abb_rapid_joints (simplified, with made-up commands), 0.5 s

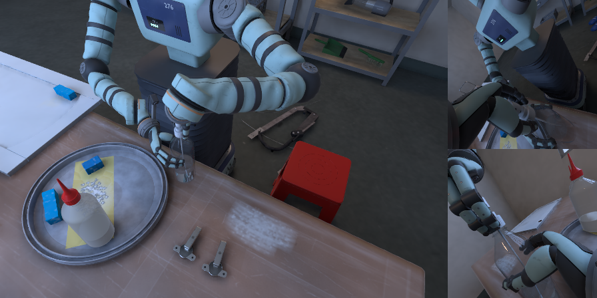R joints 53 4 -59 82 -158 20 -91, 425 271 118, -30 93 -22, 95 30 -1, 56, tips 13 4 105, 18 72 105, 3 73 105. L joints 57 74 -34 103 162 -118 -39, 423 268 203, 0 0 -100, 54 84 0, 33, tips 13 -16 104, 20 -61 105, 6 -62 106. Torso joints 194. Camera 791 563 679, -59 -27 -76, -47 88 5
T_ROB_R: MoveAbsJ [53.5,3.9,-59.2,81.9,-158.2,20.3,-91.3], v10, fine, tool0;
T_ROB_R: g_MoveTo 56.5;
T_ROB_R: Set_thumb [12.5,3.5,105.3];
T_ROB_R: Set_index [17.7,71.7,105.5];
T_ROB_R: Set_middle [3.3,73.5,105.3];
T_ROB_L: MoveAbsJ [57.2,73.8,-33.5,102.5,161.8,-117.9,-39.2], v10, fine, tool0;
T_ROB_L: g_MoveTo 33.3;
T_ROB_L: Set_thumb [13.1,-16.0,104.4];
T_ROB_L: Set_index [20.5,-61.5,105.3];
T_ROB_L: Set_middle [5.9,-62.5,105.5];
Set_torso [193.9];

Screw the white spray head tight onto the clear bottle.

T_ROB_R: MoveAbsJ [53.4,3.9,-59.2,81.9,-158.2,20.2,-91.3], v10, fine, tool0;
T_ROB_R: g_MoveTo 41.6;
T_ROB_R: Set_thumb [13.7,24.7,104.9];
T_ROB_R: Set_index [16.8,56.2,103.6];
T_ROB_R: Set_middle [3.1,65.8,104.4];
T_ROB_L: MoveAbsJ [38.3,86.7,-19.6,119.0,133.8,-76.9,-13.8], v200, fine, tool0;
T_ROB_L: g_MoveTo 34.0;
T_ROB_L: Set_thumb [13.2,-15.9,104.4];
T_ROB_L: Set_index [20.4,-61.4,105.3];
T_ROB_L: Set_middle [5.0,-62.3,105.5];
